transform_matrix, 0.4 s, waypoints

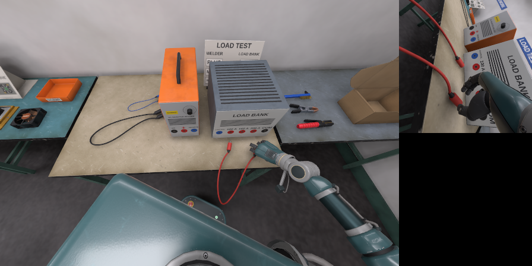R 471 -136 42, 55 9 -83, 8 99 15, 30, tips 15 24 124, 24 69 125, 6 69 126, -10 40 66, -21 39 60. Base. Head 24 60. Camera 113 23 671, 46 21 -87, 41 -91 0
matrix: -0.834 0.077 0.546 0.471 0.147 0.985 0.086 -0.136 -0.531 0.152 -0.833 0.042; gripper: 0.030; thumb: 0.015 0.024 0.124; index: 0.024 0.069 0.125; middle: 0.006 0.069 0.126; ring: -0.010 0.040 0.066; little: -0.021 0.039 0.060
base: 0.000 0.000 0.000
head: 0.421 1.047

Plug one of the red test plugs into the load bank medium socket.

matrix: -0.834 0.076 0.547 0.470 0.147 0.985 0.086 -0.135 -0.532 0.152 -0.833 0.011; thumb: 0.015 0.025 0.124; index: 0.024 0.069 0.126; little: -0.022 0.039 0.060
